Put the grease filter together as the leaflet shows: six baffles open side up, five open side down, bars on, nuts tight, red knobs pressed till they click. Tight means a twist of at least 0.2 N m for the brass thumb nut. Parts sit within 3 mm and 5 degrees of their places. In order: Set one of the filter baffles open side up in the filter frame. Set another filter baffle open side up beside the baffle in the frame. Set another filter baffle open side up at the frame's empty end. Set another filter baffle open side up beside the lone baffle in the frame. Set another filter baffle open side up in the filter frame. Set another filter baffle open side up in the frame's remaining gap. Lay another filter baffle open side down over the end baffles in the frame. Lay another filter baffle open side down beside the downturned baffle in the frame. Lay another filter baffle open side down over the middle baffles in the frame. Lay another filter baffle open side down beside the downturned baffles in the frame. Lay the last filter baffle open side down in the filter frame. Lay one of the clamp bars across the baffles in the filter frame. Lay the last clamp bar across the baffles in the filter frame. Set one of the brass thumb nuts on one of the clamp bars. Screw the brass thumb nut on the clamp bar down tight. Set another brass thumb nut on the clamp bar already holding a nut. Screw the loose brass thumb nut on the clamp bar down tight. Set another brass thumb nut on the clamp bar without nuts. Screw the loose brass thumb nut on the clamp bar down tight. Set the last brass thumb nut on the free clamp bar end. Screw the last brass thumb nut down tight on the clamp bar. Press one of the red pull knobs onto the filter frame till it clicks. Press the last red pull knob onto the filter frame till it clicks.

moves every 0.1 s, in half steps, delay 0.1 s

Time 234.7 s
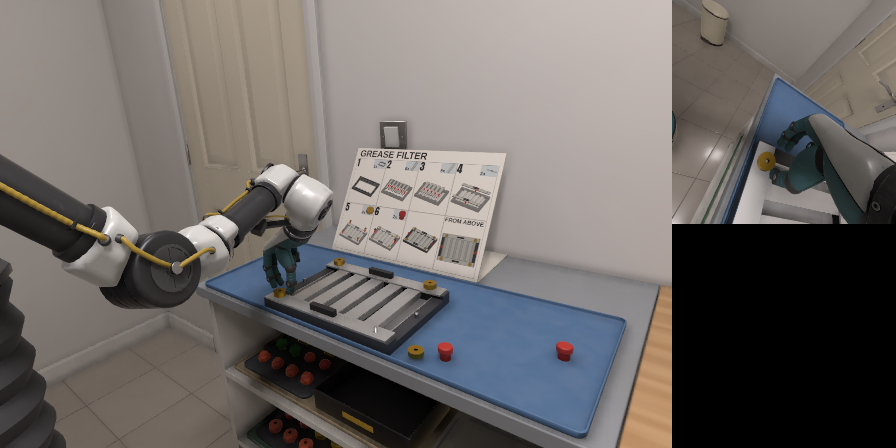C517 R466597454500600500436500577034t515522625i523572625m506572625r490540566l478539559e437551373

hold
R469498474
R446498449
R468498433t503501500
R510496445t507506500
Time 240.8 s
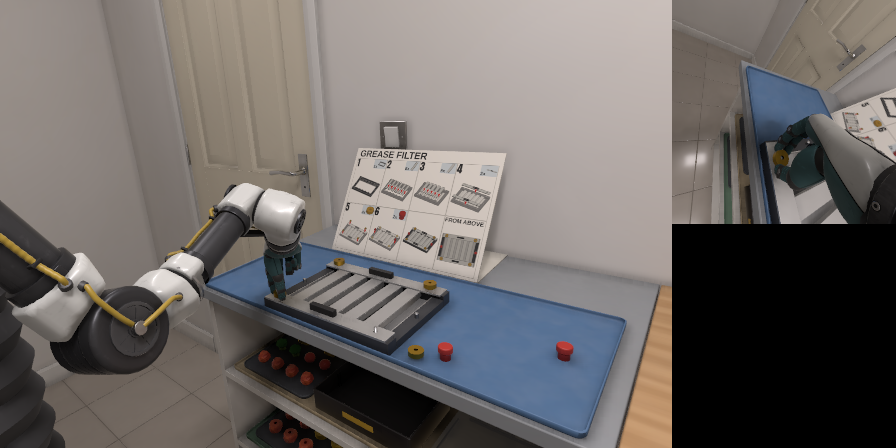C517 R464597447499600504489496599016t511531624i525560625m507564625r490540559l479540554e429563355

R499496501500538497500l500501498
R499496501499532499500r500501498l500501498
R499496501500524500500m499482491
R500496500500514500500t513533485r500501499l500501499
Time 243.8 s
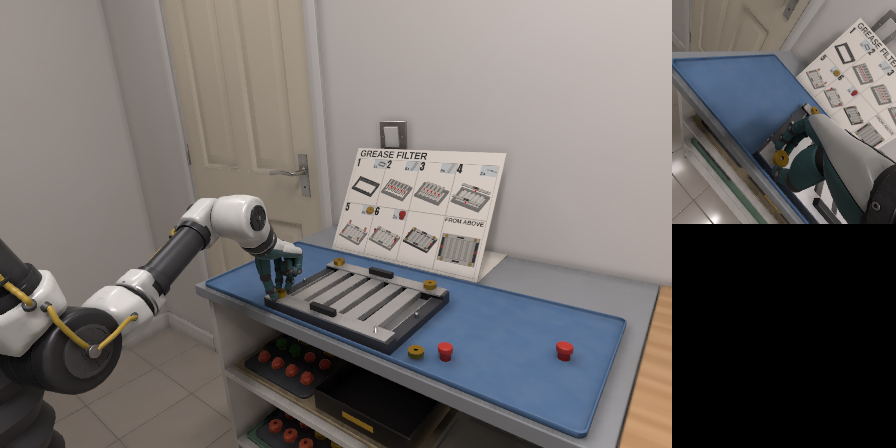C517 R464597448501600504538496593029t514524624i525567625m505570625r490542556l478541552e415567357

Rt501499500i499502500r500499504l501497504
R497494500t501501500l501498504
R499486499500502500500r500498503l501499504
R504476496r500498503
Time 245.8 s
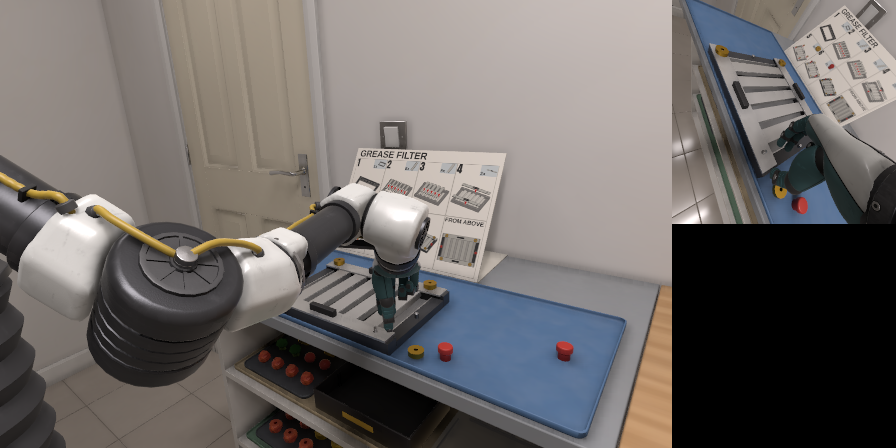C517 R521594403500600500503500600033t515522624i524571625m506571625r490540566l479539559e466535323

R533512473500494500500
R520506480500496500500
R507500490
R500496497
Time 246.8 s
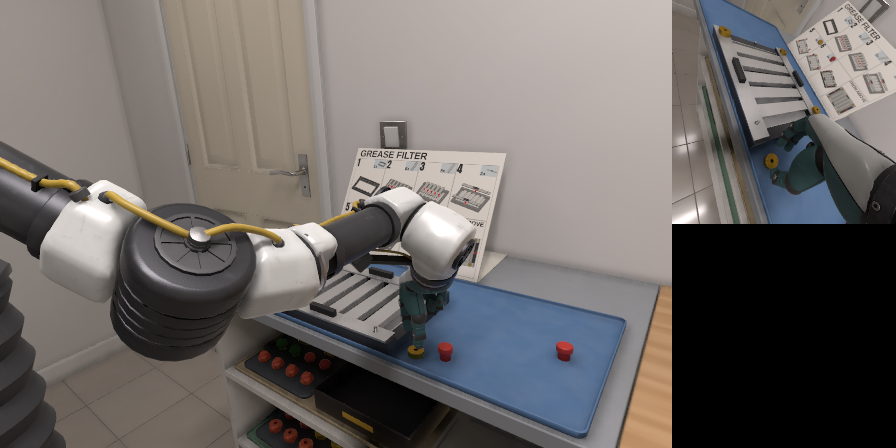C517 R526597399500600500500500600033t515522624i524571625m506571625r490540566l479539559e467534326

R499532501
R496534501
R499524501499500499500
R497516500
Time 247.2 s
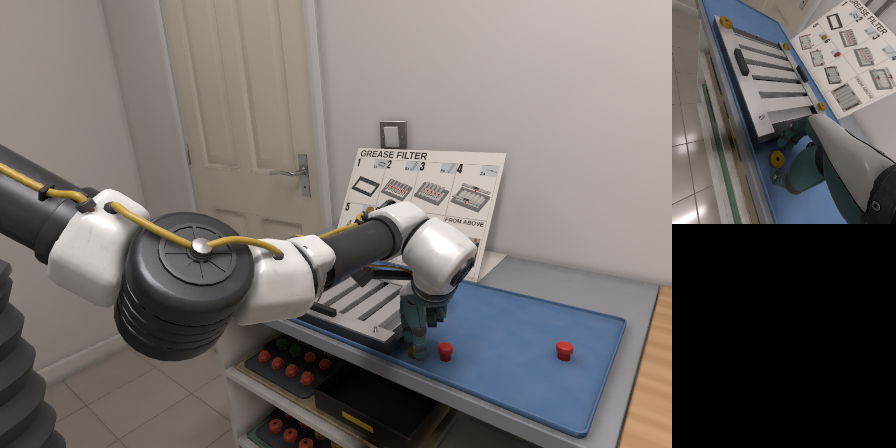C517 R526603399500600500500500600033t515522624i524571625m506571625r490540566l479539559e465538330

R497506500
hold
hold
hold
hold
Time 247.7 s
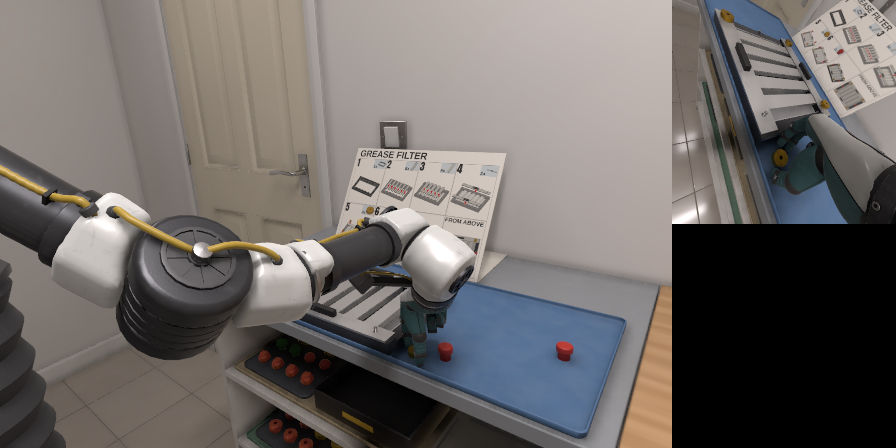C517 R526605400500600500500500600033t515522624i524571625m506571625r490540566l479539559e465538331

R497496497
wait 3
Rt500505500i500496500m500495500
hold
Ri500496500m500495500
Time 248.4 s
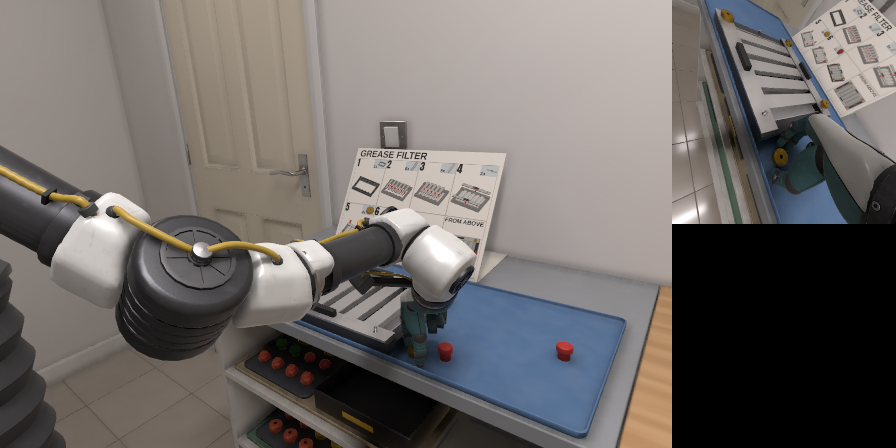C517 R526605399500600500500500600029t515525624i524569625m506569625r490540566l479539559e465538331

Rt500504500i500496500m500495500
Ri500496500m500495500
Rt500504500i500498500m500495500
Rt500501500i500499500m500499500
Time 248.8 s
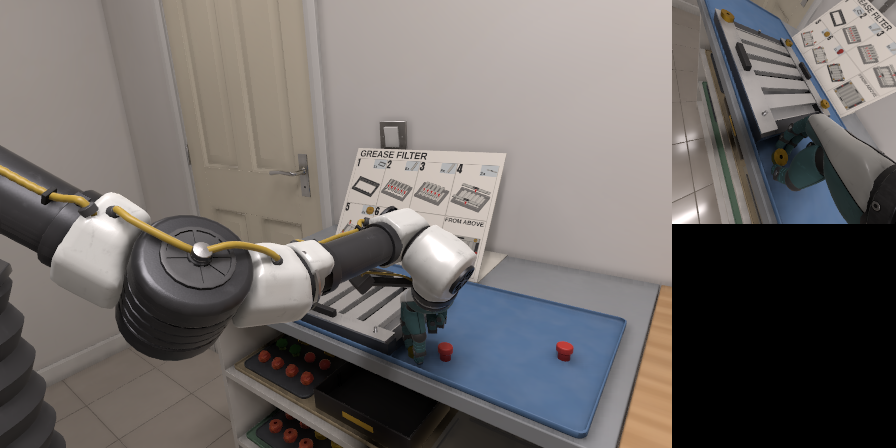C517 R526605399500600500500500600021t515528625i524565626m507563626r490540566l479539559e465538331

Rt501510498i499495499m500496498r500500499l500500499
Rt502519494i498491497m499491496r500500497l500500498
Rt502526490i498487495m499488494l501500497
R496492499i498487496r500500497
R496484501t502524491i498486496m500488495r500500497l501501497
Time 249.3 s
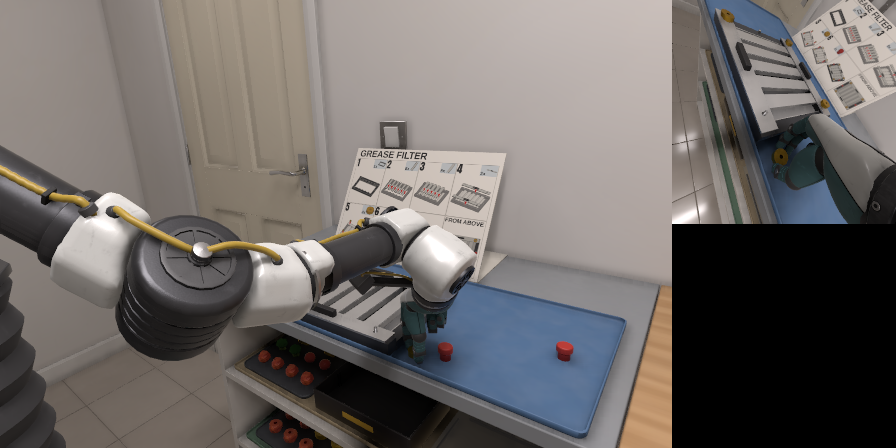C517 R526605399500600500500500600017t515531624i524564625m506562625r490540563l479539557e465538330

R497468500r500500497
R497450500r500500497l500500498
R489442506r500500497l500500498
R475448520
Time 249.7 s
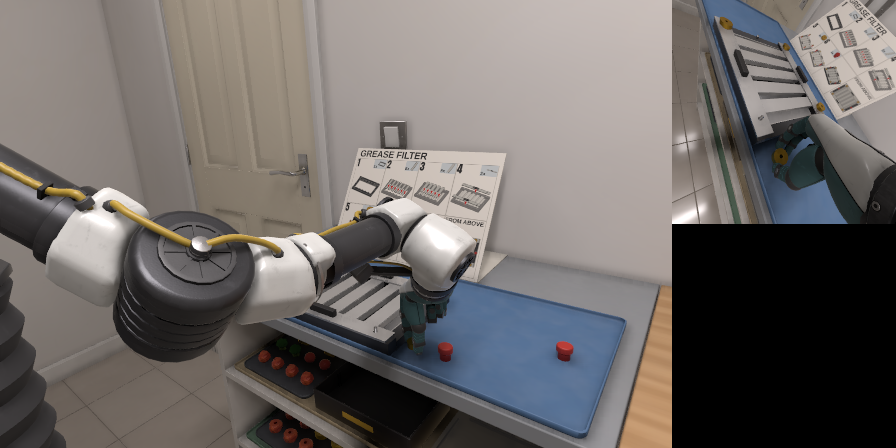C517 R526596400500600500500500600017t515531624i524564626m507562625r490540559l479540554e467534326

R462464532
R455480542r500501498l500501499
R453492541
R465496532
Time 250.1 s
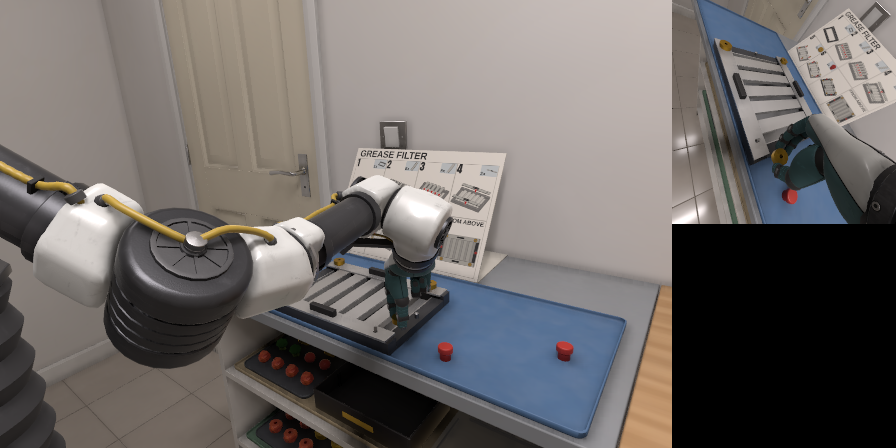C517 R517592408500600500500500600017t515531624i524564626m507562625r491540557l479541552e465537325

R477502520r499502499l500501499
R487510510
R496510501
R499504499
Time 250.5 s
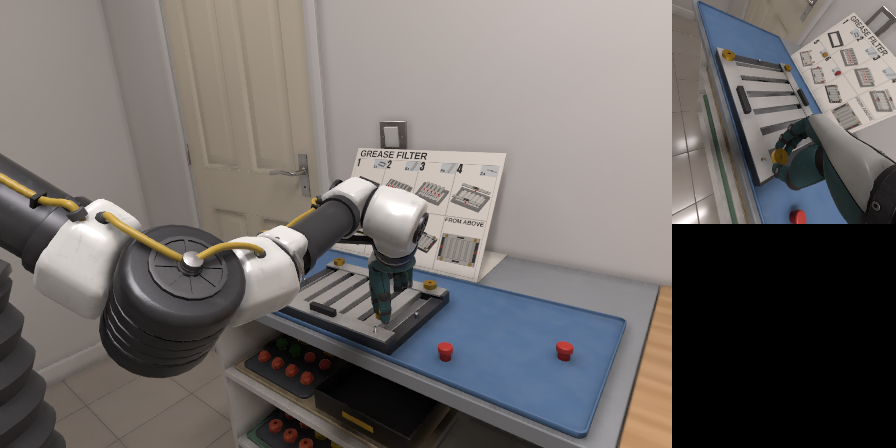C517 R514594410500600499500501600017t515531624i524564626m507562625r490542556l478542551e463539327

hold
hold
hold
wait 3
R482496493
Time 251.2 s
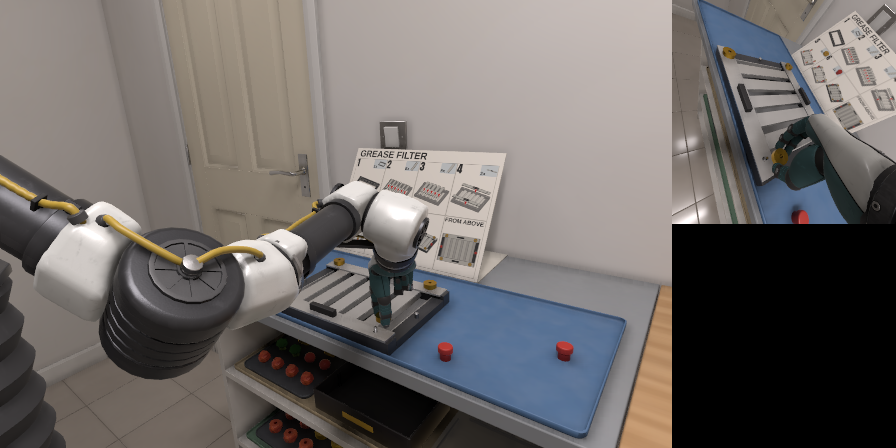C517 R515594410500600500500500600017t515531624i524564626m507562625r490542556l478542551e463539327

R470496487
R475498489
R490498496
R497502500
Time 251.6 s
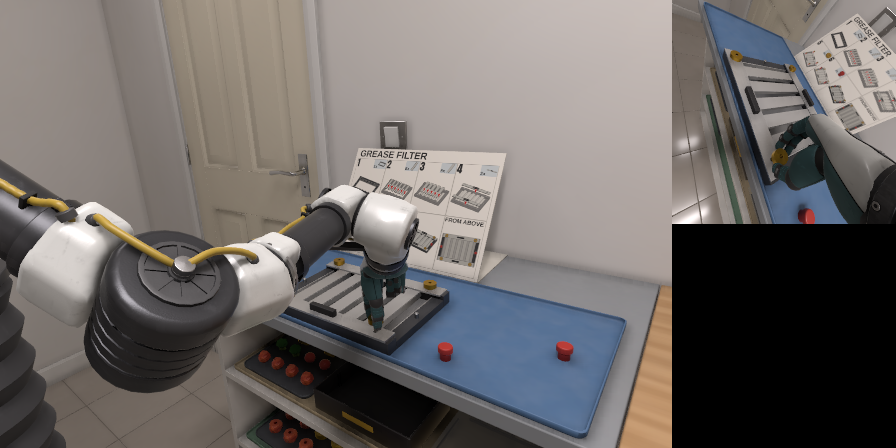C517 R511594408500600500500500600017t515531624i524564626m507562625r490542556l478542551e463539322

R499506501
R497508500
R497508500
R497504500
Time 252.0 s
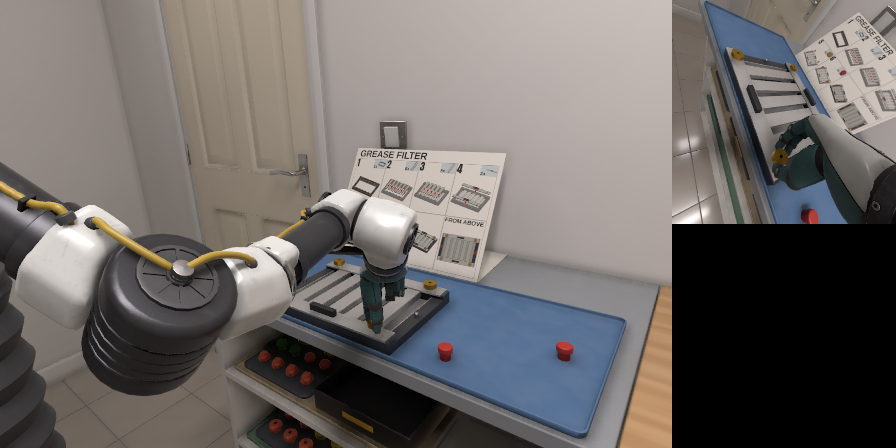C517 R511596408500600500500500600017t515531624i524564626m507562625r490542556l478542551e462540323

R497500500
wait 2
Rt502512497i499493498m500494498
Rt501500500i500499500m500499500
Rt500498500i500502500m500502500
Rt500496500i500504500m500504500
Rt500493500i500508500m500509500r500499502l500499501
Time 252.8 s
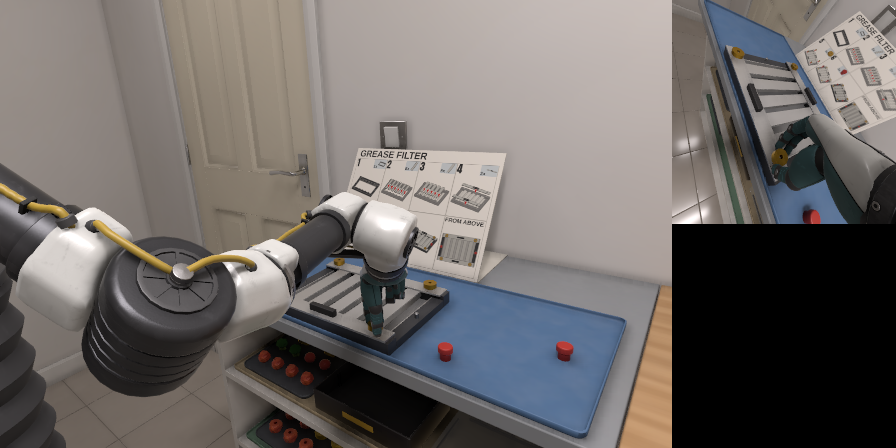C517 R511597409500600500500500600021t515528624i524566626m506564625r490542556l478542551e462540323

Ri499507500m500509500r500497503l500499504
Ri499503500m500505500r500499506l500499503
Rr500500504l501499505
R487498501m500499500r500500503
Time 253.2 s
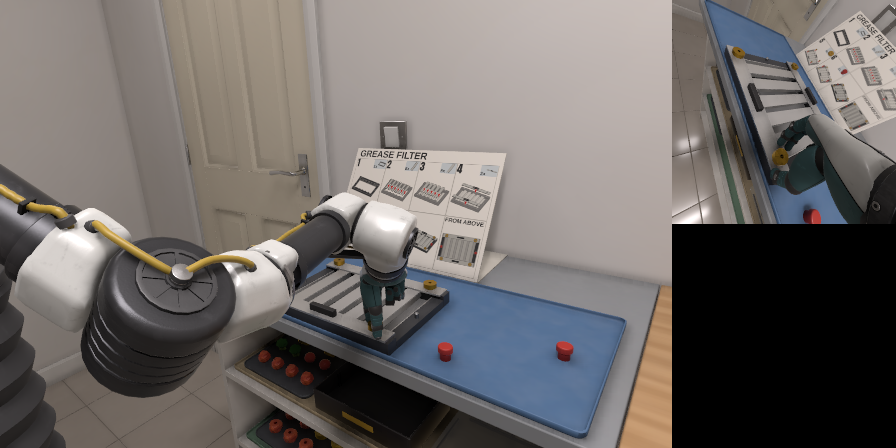C517 R511597408500600500500500600035t515522624i523572626m507573626r490540562l478540555e462540323

R469498503r500500502l501499504
R463498494r500500502
R473496479r500500502
R514496475r500500502l500500501
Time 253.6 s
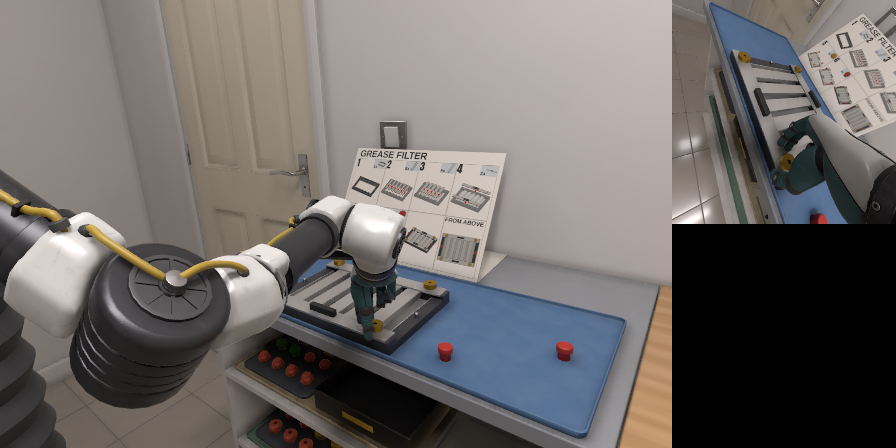C517 R505597408500600500500500600035t515522624i523572626m507572625r490540564l479539559e462539317

R568496486r500500502
R579498511500502500500
R538500544500502500500m499493498
R477498551i499496499m499499499
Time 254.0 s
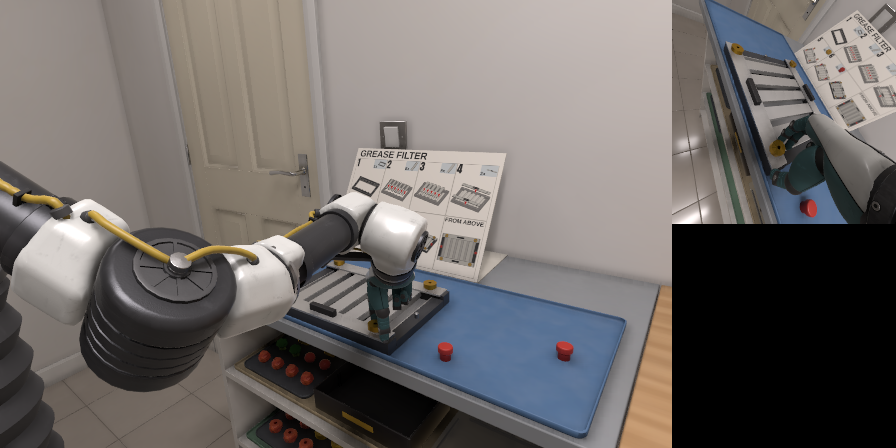C517 R516597407500600500500500600036t515522624i524573626m507572626r490540566l479539560e463540328

R432494531
R428494490m500501500
R449494455t508505500
R506496449t505506499
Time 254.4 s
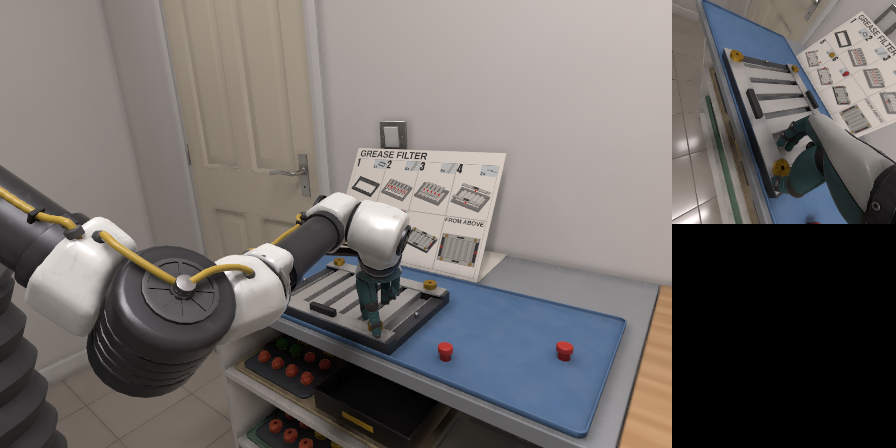C517 R505597409501600500500500600036t514520624i523571625m506572625r490540566l479539560e461540319

R569498470t501502500
R579498509
R541500544i500498500m499493499
R480500551i500496500m500498500
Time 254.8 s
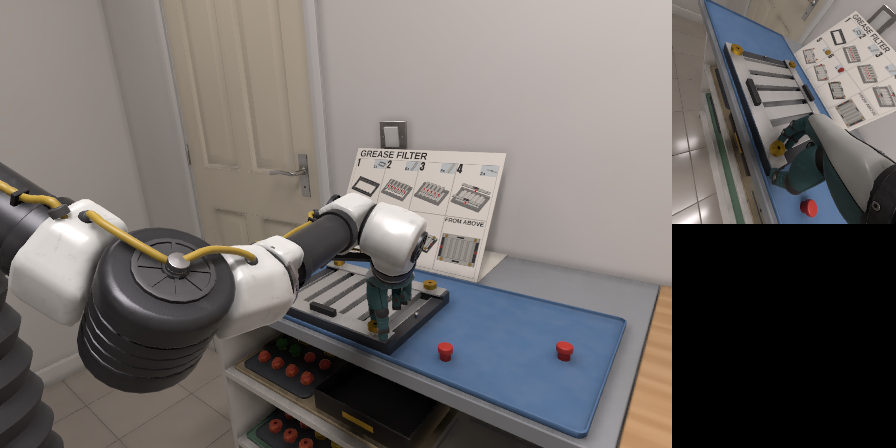C517 R516597407500600500500500600036t515522624i524573625m506573625r490540566l479539560e463540328

R432496531
R426494489
R449494455
R507494451t505506500
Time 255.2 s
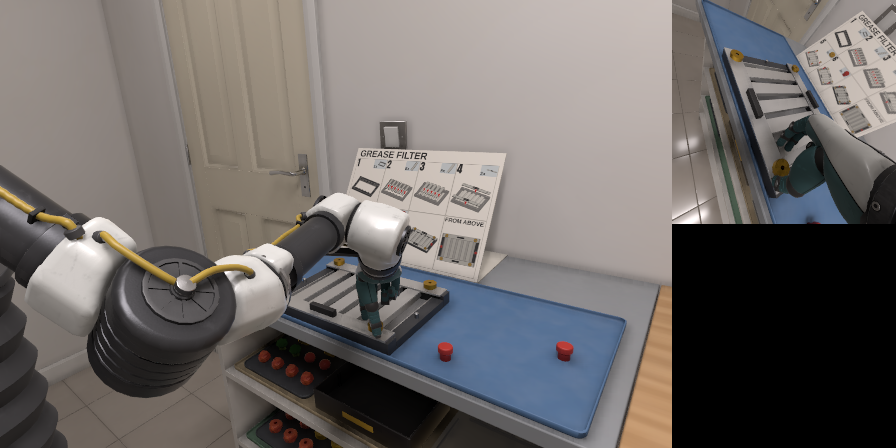C517 R506597410500600500500500600037t513520625i524572626m506571625r490540566l479539560e461540319

R568498472t501501500
R578498510
R541500544
R482500552
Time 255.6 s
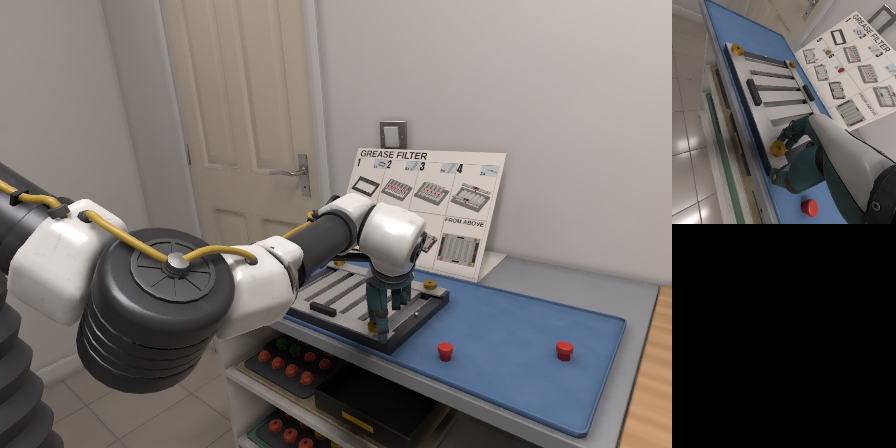C517 R516597407500600500500500600035t515522625i524573626m507572625r490540566l479539560e463540328

R432496528
R426494489
R449494455t508505500
R507494451t504506500
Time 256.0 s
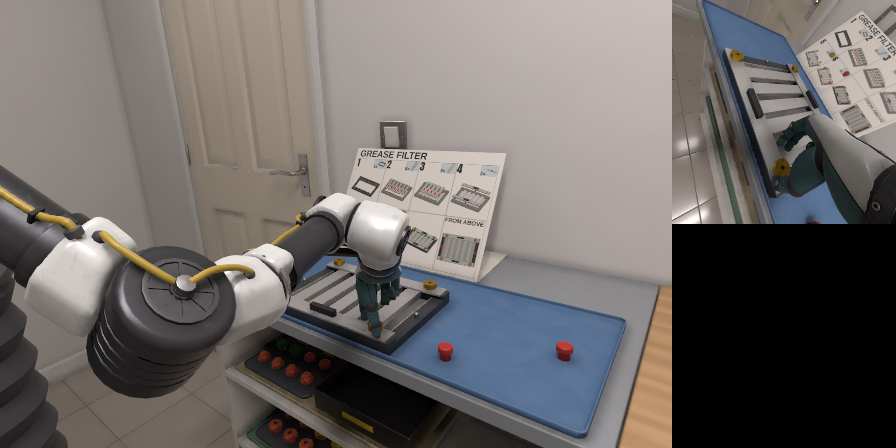C517 R506597410500600500500500600037t514519625i524572626m507572625r490540566l479539560e461540319

R568498472t501502500
R579498509
R541500544t499499500
R480500551
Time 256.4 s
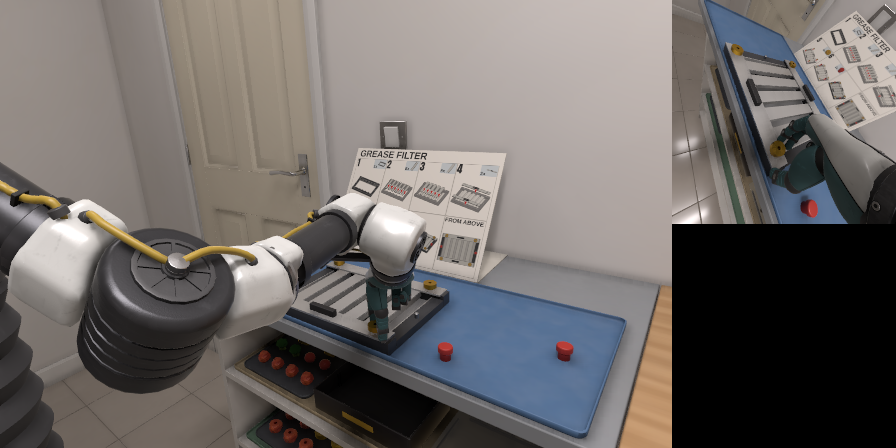C517 R516597409500600500500500600034t515522625i524572626m507572625r490540566l479539560e463540328

R431496530
R426494489
R449494455t508505500
R509494449t505506499
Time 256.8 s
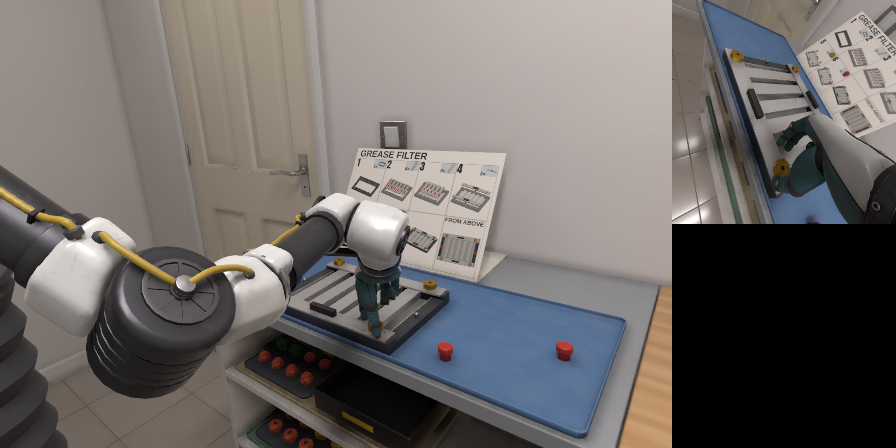C517 R505597408501600500500500600036t514520625i524572626m507572625r490540566l479539560e461540319

R569498470t501502500
R579498511
R541500544
R500498551
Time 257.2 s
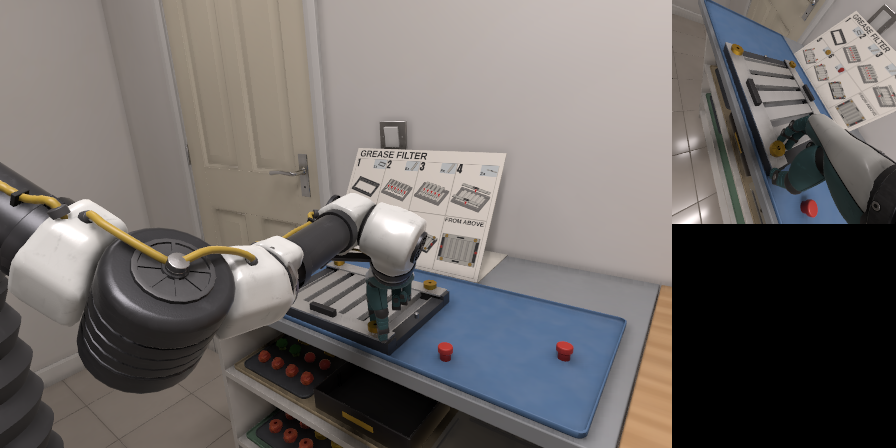C517 R516597408500600500500500600035t515522625i524573626m507572625r490540566l479539560e463540328

R489496528
R493494507
hold
hold
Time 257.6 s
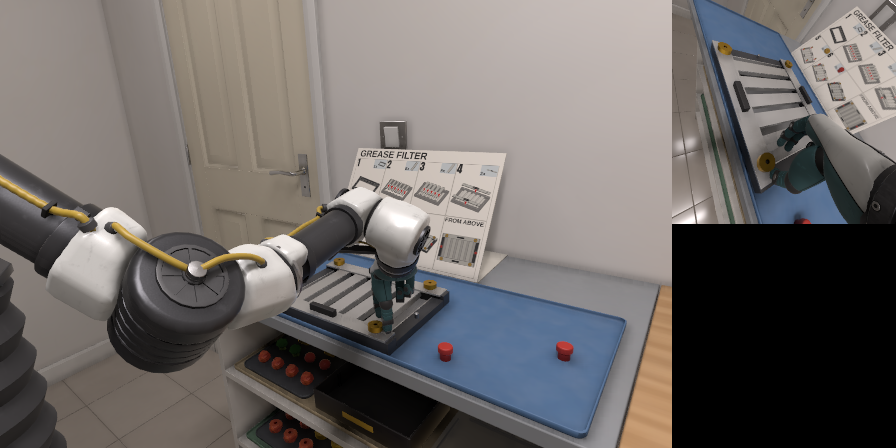C517 R515597413500600500500500600034t515522625i524572626m507572625r490540566l479539560e462542332

R460498500
R426498494
R434496470t504501500
R472494449t509506500
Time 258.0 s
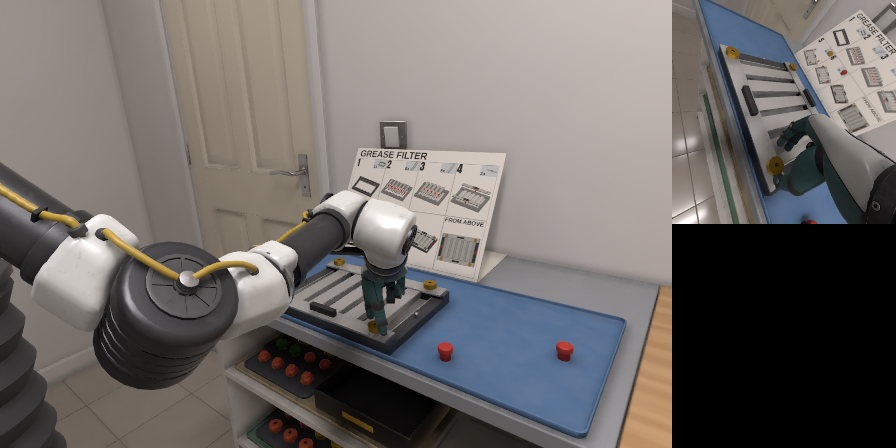C517 R507597411500600500500500600039t511517625i524572626m507572625r490540566l479539560e460542322

R538496459t503503500
R581498487t500501500
R564498527t499500500
R513500552
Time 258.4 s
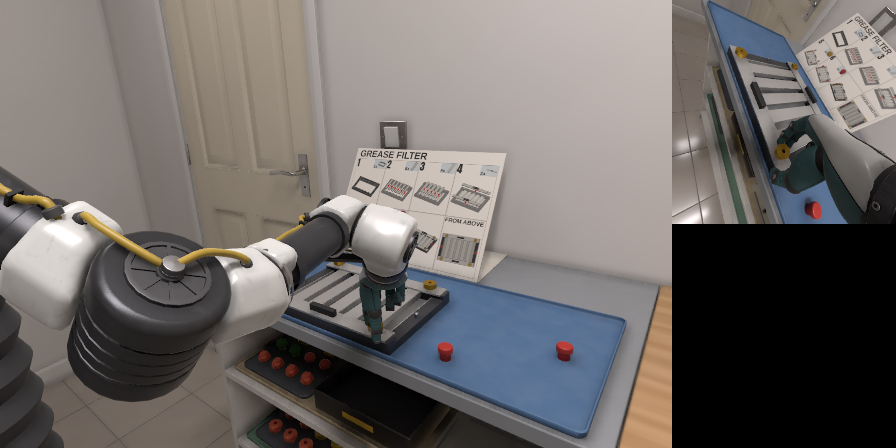C517 R515597406500600500500500600037t516522625i525576626m507573625r490540566l479539560e463539326

R453498544
R422494513
R436494470
R473494448t508507500
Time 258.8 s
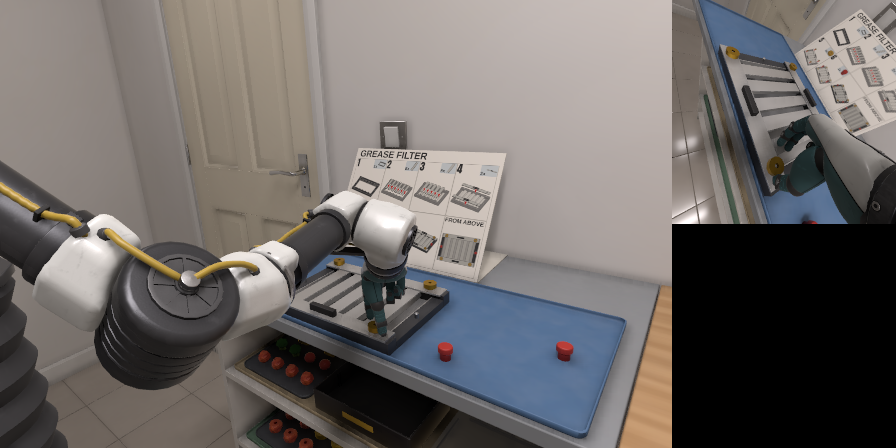C517 R507597412500600500500500600040t511517625i524572626m507572625r490540566l479539560e460542322

R538496456
R581498490t501501500
R565500528
R513500552t499500500i498495499
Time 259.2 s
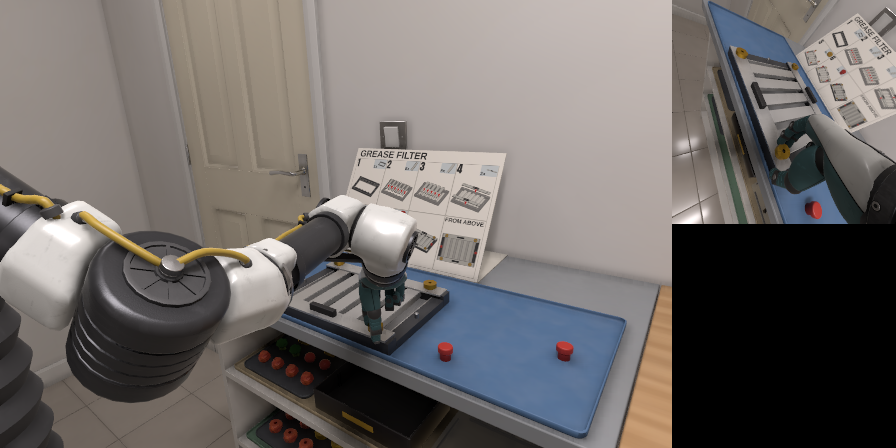C517 R515597406500600500500500600037t516522625i525576626m507573625r490540566l479539560e463539326

R455496542
R424494511
R436496470t504502500
R472494449t509507500
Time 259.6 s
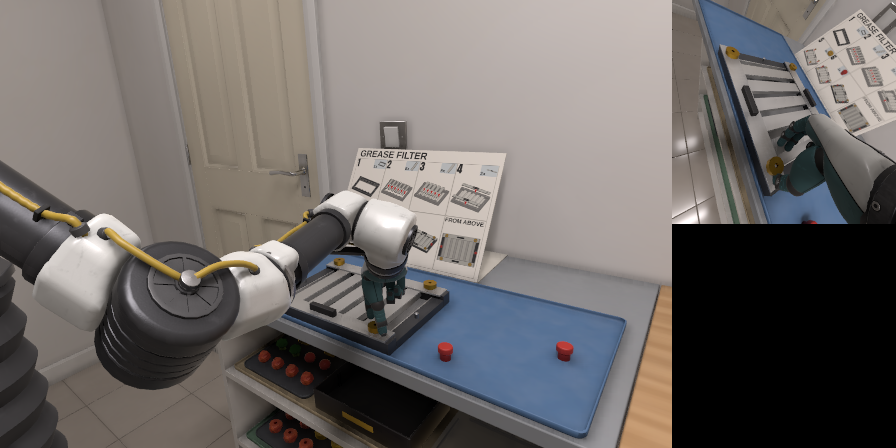C517 R507597411500600500500500600039t511517625i523571625m507572625r490540566l479539560e460542322

R540496458t503503499
R582498489t500501500
R564500527
R513500552
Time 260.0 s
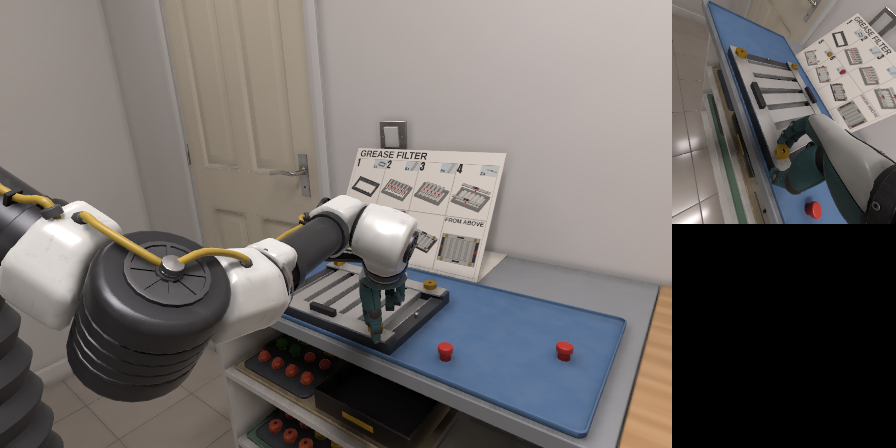C517 R515597406500600500500500600037t516522624i524575626m507573625r490540566l479539560e463539326

R453498544
R422494513
R435494469
R473494448t509507500
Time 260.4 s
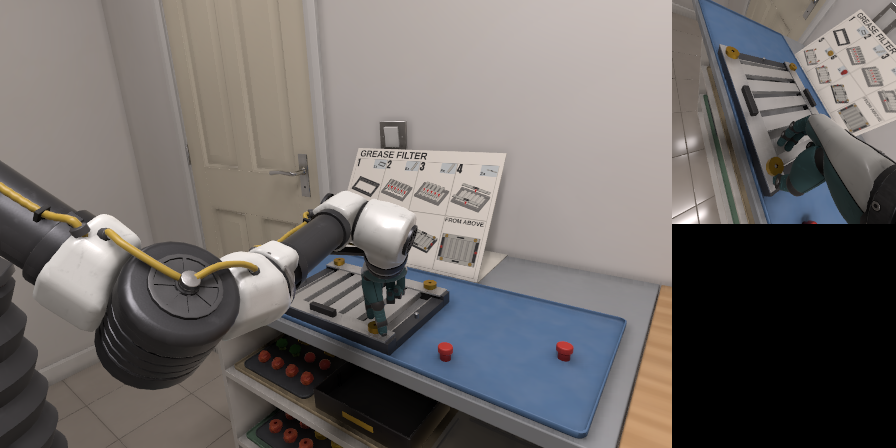C517 R506597410500600500500500600037t513520625i523572625m507572625r490540566l479539560e460542321

R540496458t503503499
R582498489t500501500
R565500528t499500500
R515500552m499496499
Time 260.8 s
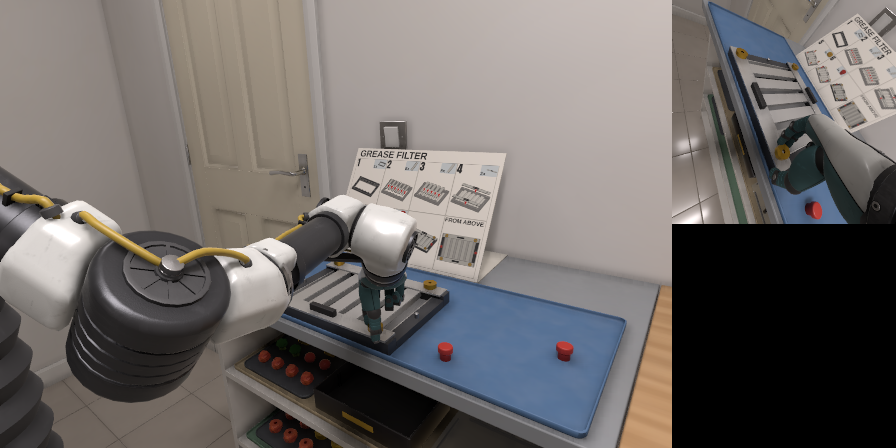C517 R515597406500600500500500600037t515522624i524576626m507573625r490540566l479539560e463539326

R453498544
R425494515
R452494491506500500500t504502500m500501500
R492494486510500501500t512507500
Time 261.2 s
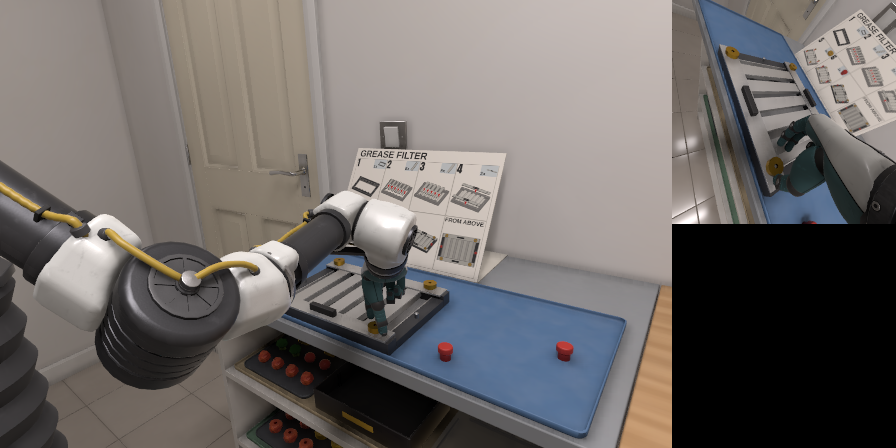C517 R508597412500600500500500600041t509515625i523572625m506571625r490540566l479539560e460543324

R520496483t506507499
R518498484t502503500
R510498490t500501500
Rt498499500
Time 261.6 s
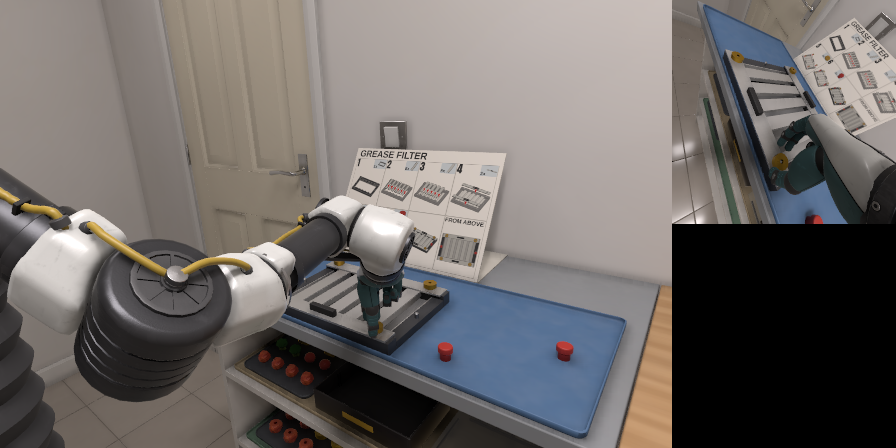C517 R510597409500600504500496600033t517523624i523572625m506572625r490540566l479539560e462539322

hold
R496496499
hold
hold
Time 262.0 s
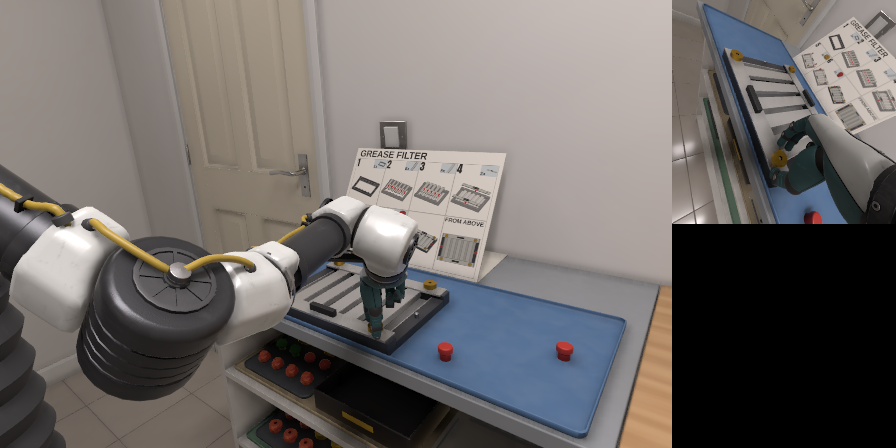C517 R510597409500600504500496600035t515522624i523572625m506572625r490540566l479539560e462539321

hold
R497498500t500504500i500496500m500496500
R496498499
Rt500504500i500495500m500496500
Rt499503500i500495500m500496500
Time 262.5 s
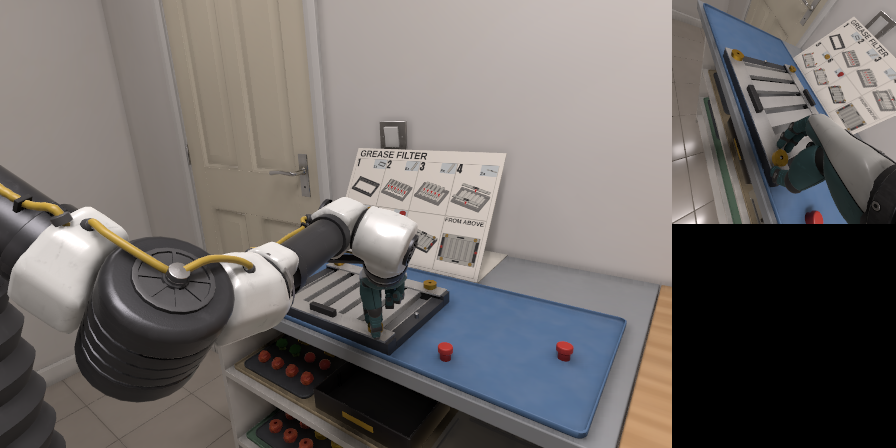C517 R510597408500600504500496600027t516526624i523568625m506568625r490540566l479539560e462539321

Rt499503500i500495500m500496500
R497496500500502500500t500503500i500495500m500496500
R497496500500516500500t500504500i501500500m501500500
R497496500500530500500t501505499i500497499m500498499
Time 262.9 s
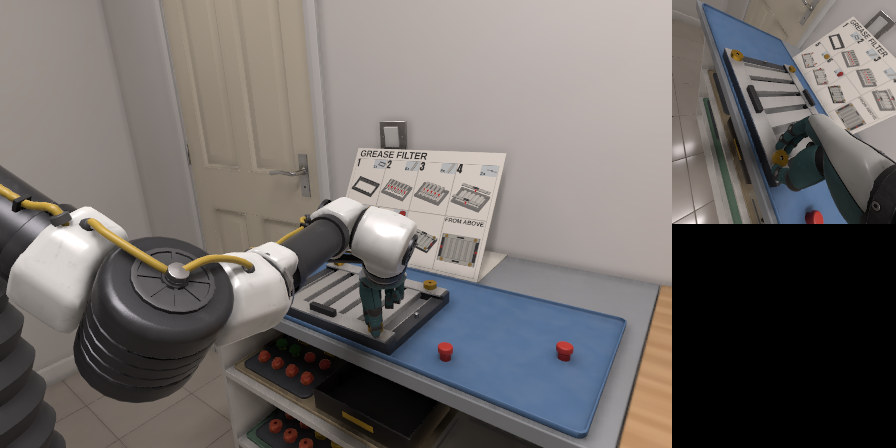C517 R510597409500600504505496600021t515528624i524564626m506566625r490540566l479539560e462539320

R497496500501538499500t502517494i498491497m500491496r500500497l500500498
R497496500501540499500t504528489i497485495m499485494l501500497
R499496501500540500500t505531487i497483494m499485493r500500497
R499496501500540500500i497482493m499484493r500500497l501501497
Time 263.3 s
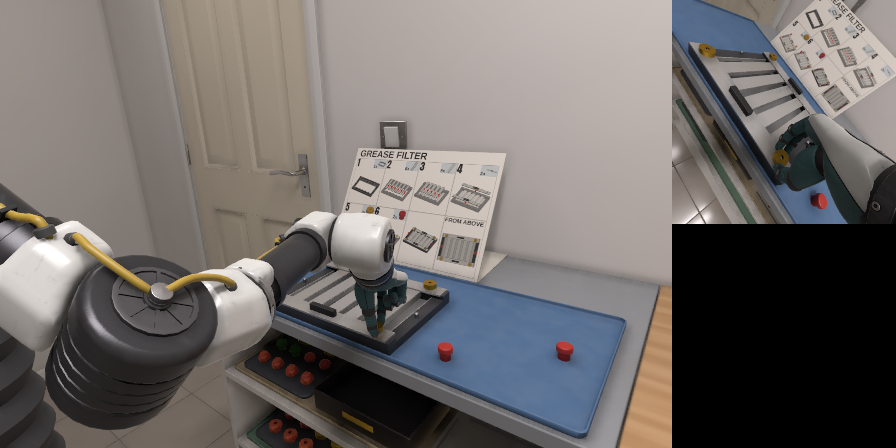C517 R510597408501600504532496594017t512531623i524563625m506564625r490540563l479539557e458542317

R499496501500540500500t508530488i497483494r500500497
R499496501499538499500t510531487r500500497l500500498
R500496500499540499500r500500497l500500498
R500496500500538500500
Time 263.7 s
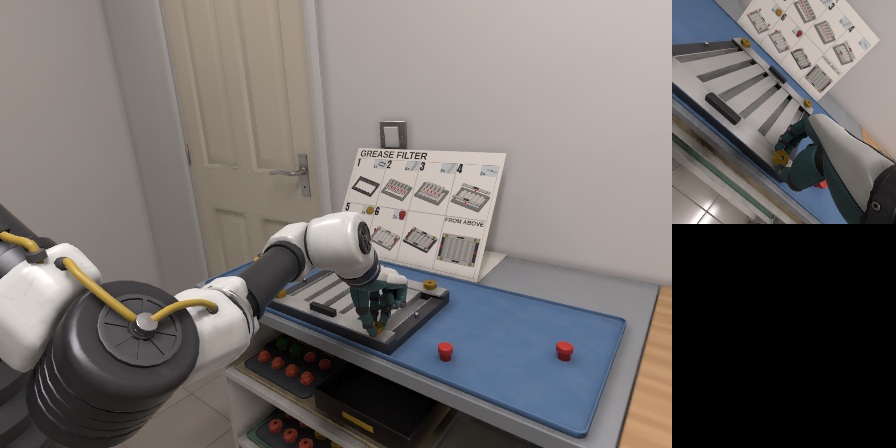C517 R510597409502600503558496582016t510531623i524561625m507563624r490540560l479540554e454548318

R499496501500532500500t513531487r500501497l500501498
R499496501499524499500
R499496499499514499500
Rt515532486r500501499l500501499
